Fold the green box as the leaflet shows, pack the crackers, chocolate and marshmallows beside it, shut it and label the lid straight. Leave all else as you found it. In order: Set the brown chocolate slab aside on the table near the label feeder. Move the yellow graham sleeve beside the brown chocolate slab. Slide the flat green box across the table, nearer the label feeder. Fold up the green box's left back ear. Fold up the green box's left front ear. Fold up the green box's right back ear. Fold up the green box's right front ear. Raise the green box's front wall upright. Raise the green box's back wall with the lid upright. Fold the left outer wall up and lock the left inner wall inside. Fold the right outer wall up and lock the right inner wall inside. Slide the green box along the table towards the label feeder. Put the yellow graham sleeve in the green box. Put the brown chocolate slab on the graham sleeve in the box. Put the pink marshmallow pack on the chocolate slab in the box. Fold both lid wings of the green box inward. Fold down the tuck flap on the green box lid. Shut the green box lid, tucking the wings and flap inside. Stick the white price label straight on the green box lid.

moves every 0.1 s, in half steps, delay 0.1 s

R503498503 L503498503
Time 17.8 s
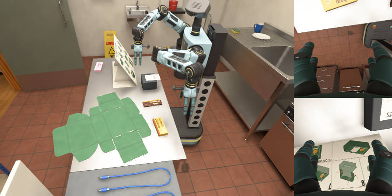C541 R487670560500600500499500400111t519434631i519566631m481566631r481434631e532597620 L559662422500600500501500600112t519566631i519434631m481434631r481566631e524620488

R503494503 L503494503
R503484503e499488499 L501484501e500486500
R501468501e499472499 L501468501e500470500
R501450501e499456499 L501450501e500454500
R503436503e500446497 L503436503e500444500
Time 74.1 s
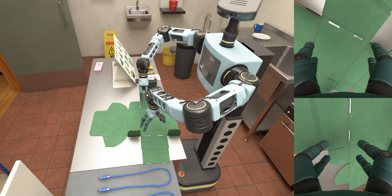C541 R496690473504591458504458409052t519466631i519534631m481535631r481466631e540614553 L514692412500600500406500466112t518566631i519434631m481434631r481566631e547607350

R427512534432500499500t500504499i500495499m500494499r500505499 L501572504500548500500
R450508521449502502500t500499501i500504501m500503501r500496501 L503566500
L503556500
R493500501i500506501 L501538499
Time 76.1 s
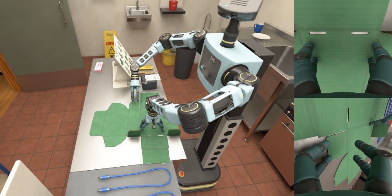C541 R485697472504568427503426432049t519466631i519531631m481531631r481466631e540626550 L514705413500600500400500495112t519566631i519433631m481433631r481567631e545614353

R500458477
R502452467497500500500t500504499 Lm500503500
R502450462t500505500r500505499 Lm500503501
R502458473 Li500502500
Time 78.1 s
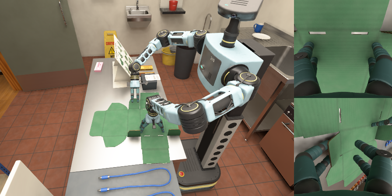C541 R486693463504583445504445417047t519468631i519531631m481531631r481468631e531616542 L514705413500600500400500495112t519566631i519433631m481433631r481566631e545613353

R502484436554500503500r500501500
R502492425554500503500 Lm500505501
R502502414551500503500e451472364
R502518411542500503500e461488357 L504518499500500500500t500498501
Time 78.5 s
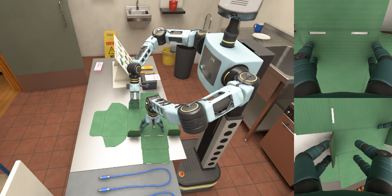C541 R486691453502596471505471404047t519468631i519531631m481531631r481468631e522609525 L514705413500600500400500495112t518566631i519434631m481434631r481567631e545614353

R504532415534500503500e475502363 Lr500494502
R505548428524500502500 Li500504502
R505556442518500502500
R505546462r500502500
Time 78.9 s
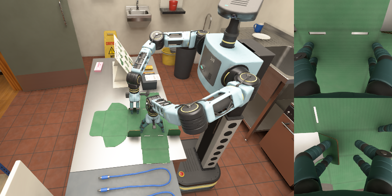C541 R487697441501600490505490401047t519468631i519531631m481531631r481468631e519611505 L514705413500600500400500495112t518566631i519433631m481434631r481566631e545614353

R503524483 Lm500505502
R503486511504500501500 Lt500498502
R504458538507500501500 Li500505502
R509448564510500502500 Lr500494502
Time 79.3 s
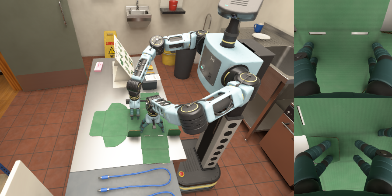C541 R487699439501600494505494400046t519469631i519531631m481531631r481469631e519611504 L514705413500600500400500495112t518567631i519434631m481434631r481566631e545613353

R523458581510500499500 Lt500497501m500505503
R564474603501500499500e511454612 L503514497e500510503
R605488621486498497500r500499500e532460656 L501508499e500500500
R619494630458494494500 L499508496500494500500m500505502r500494502e500500500
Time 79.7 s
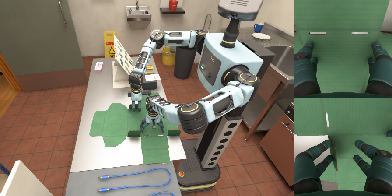C541 R492693452499600498505498400046t519469631i519531631m481531631r481470631e521603520 L514705413500600500400500495112t518566631i519434631m481434631r481566631e545613353

R614498629431488489500 L493508493500488500500e500500500
R605500616415484488500 L489508491500484500500t500498500
R605502602411486489500 L486510489500482500500m500506502
R623506584414490492500 L489514489t501499500i500505502r500497501
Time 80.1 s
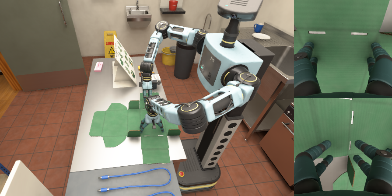C541 R510693472506593463511463408046t519469631i519531631m481531631r481469631e541607555 L512704412500600500401500490112t518565632i519434631m481433631r481563632e545613353

R638510567424496493500 L493518490r500498501
R610508544448500495500 L497520491499494499500t501500500r500499501
R562504523472502497500 Lt501501500r500500501
R521502507 Li500506502r500501500
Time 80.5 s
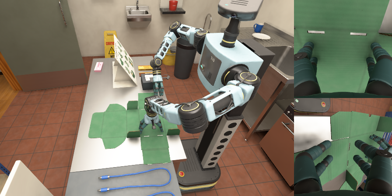C541 R530693482511572431511430429046t519469631i519531631m481531631r481469631e563611569 L512705412499600501401499487112t518565631i519433631m481433631r481563632e545613353

Lm500506502
Lr500501500
Lt501501500
R509508492499504499500 Lm500507502r500502499
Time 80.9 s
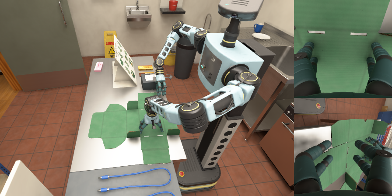C541 R532693482511570429510428431046t519469631i519531631m481531631r481469631e564611569 L512705412499600501401499487112t519565631i519434631m481433631r481563632e545613353

R527524482496510499500 Lr500503499
R536534474493512499500
R529534475494510500500 Lr500503499
R514526478 Lr500503499
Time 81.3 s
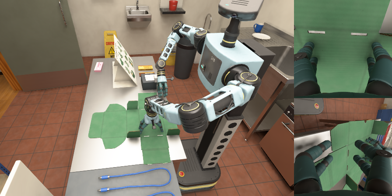C541 R536697480508568427507426433046t519469631i519531631m481531631r481469631e564613569 L512705412499600500401500487112t519566631i519434631m481434631r481564632e545613353

R504516479 Lr500504499
R499508479 Lt500500499
R499502479
R499496482 Lr500504498
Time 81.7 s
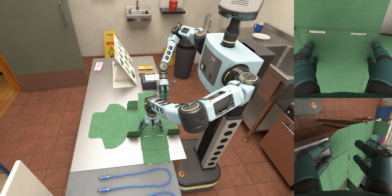C541 R537699477507567426506426433046t519469631i519531631m481531631r481469631e562614568 L512705412500600500401500487112t519566631i519434631m481434631r481565632e545613353

R499488487
R497480489
R499474487 Lt500500501
R499466484r500502500
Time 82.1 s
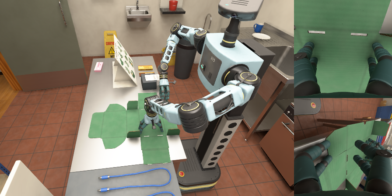C541 R537698475506567426506426433048t519467631i519531631m481531631r481467631e562613568 L512705412500600500401500486112t519566630i519434631m481434631r481566631e545613353

R499462479t500503500r500503500 Lt500499501
R500456472 Lm500507503r500503499
R500452463t500504500r500504500 L499518493
R500454469
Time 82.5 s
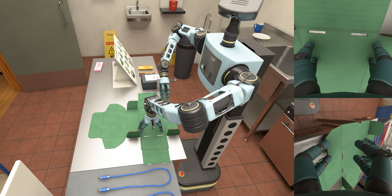C541 R537691474506568427506426432048t519467631i519531631m481531631r481466631e564612569 L512705412500600500401500486112t518567631i519434631m481434631r481567630e545613354

R499462482t500505500r500505499 Lr500501500
R497496511
R495544547t499500500r500501500 Lt501498501
R494572556t500498500r500499500
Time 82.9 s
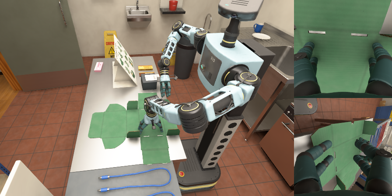C541 R537687472507567426506426433044t519471631i519531631m481531631r481471631e565611570 L512705412500600500401500486112t518567631i519434631m481434631r481568631e545613354

R495572541 Lr500500501
R497552517r500498500 Lt501497501r500499500
R500530494
R500514477
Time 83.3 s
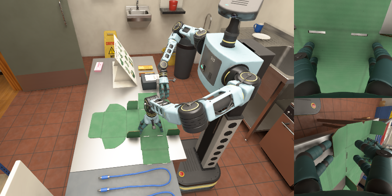C541 R537697479507567426506425434046t519469631i519531631m481531631r481469631e564613569 L512705412500600500401500486112t519567631i519434631m481434631r481567631e545613353

R502504459503500500500
R503496455508500500500
R503486458516500499500 Lr500499501
R503474463525498500500 Lm500508503
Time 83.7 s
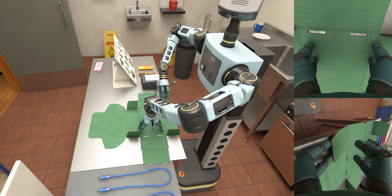C541 R537698473507569428506427432046t519469631i519531631m481531631r481469631e559614567 L511705412500600500401500486112t519566631i519434631m481433631r481567630e545613354

R502466462535498502500 Lr500498501
R502464456544500505500
R499470450551502506500
R498476446554504506500r500501500 Lt500497501r500498501
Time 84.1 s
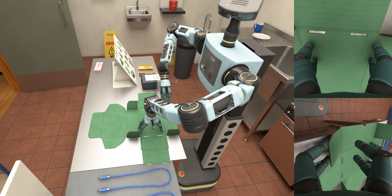C541 R538694468507581442508442419047t519468631i519531631m481531631r481468631e550612562 L511705412500600500401500486112t519566631i519434631m481433631r481567631e545613354

R496480439554504506500
R499488428552502508500e376492367 Lr500497501
R502498417551502506500 Lt501497501
R507510410545500506500r500502501
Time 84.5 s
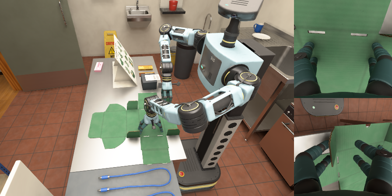C541 R538691459504595469509468406047t519468631i519531631m481531631r481468631e531611543 L511705412500600500401500486112t518566631i519434631m481433631r481567631e545613354

R508524411537500503500 Lm500509502
R508540419528500503500
R506554432521500502500 Lm500510503r500497502
R505552451
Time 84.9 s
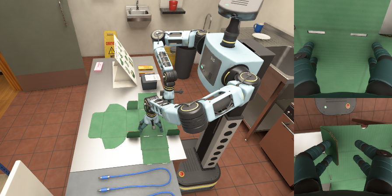C541 R539696446501599489509489401047t519468631i519531631m481531631r481468632e521615519 L511705412500600500401500486112t519566631i519433631m481433630r481567631e545613354

R505536470r500502499
R500504497504500501500
R498468524506500500500e497470514
R491450548508500500500e498454538 Lt501497502
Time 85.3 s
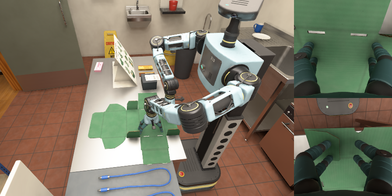C541 R540700442501600494509494401046t519469631i519531631m481531631r481470631e521616514 L511705412500600500401500486112t519566631i519433631m481434630r481567631e545613354

R481452566511500500500 Lm500510504r500496501
R468470584510500502500r500499500 Li500507503
R456488596
R458500586
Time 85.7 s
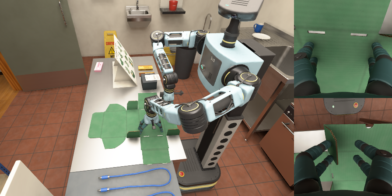C541 R537693453500600499509499400046t519469631i519531631m481531631r481470631e522610525 L511705412500600500401500486112t519566632i519434631m481433631r481566631e545613354

R471504556r500499500 Lt501497501
Lr500496502
hold
hold
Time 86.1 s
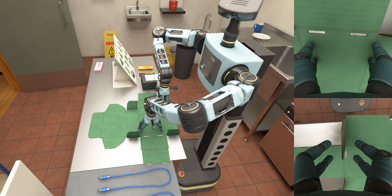C541 R532694462500600499509499400046t519469631i519531631m481531631r481469631e525609532 L511705412500600500401500486112t519566631i519434631m481433631r481567631e545613354

hold
R501500499501500499500 Lm500511504
Rt500509500i500493500 Lt500497500r500495501
Rt500513501i500494502
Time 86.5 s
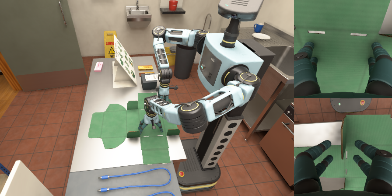C541 R532694462500600500509500400043t519471631i519530631m481531631r481469631e525609532 L511705412500600500401500486112t519566631i519434631m481433631r481566631e545613354

R499500499t500514500i500488499
Rt500515499i500488498 Lt501498501r500495502
Rt500516497i500487497 Li500508502
Rt500512497i500489497
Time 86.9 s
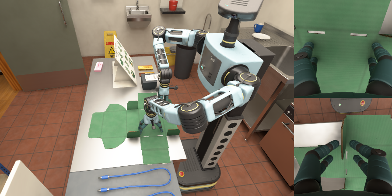C541 R532694462501600500509500400010t519490631i519517630m481531631r481469631e525609532 L511705412500600500401500486112t519566631i519434631m481433631r481566631e545613354

Rt500507498i500490498
Ri500490498
Rt500504499i500490497 Lm500512504
Rt500506498i500490497
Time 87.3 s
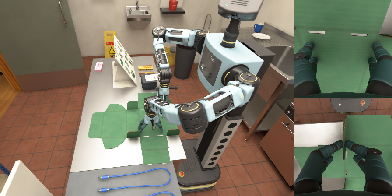C541 R532694462501600500509500400000t519495630i519510629m481531631r481469631e525609532 L511705412500600500401500486112t519566631i519434631m481433631r481567631e545613353

Rt500508497 Lr500494503
Rt499510495 Lt500497502i500507503
Rt499511494 Lm500512503
Rt500512493
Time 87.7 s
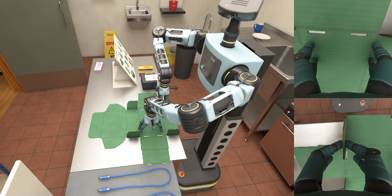C541 R532693462501600500509500400000t518496629i519511630m481531631r481469631e525609532 L511705412500600500401500486112t518566631i519434631m481434631r481567631e545613353

Lt501497501
hold
hold
R497502494 Lr500493502
Lm500511504
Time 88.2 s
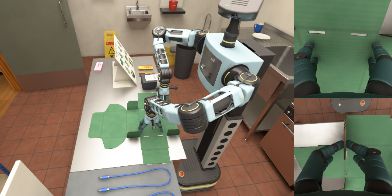C541 R532693462501600500509500400000t518497629i519511630m481531631r481469631e525609532 L511705412500600500401500486112t519566631i519434631m481434631r481567631e545613353

hold
R496502496
hold
hold
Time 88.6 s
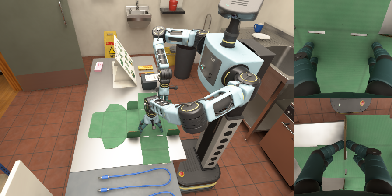C541 R532694462501600500509500400000t519498629i519511630m481531631r481469631e524609531 L511705412500600500401500486112t519566631i519434631m481434631r481566631e545613354

Li500508503
R493502499 Lm500511504
R477496497
R458492494
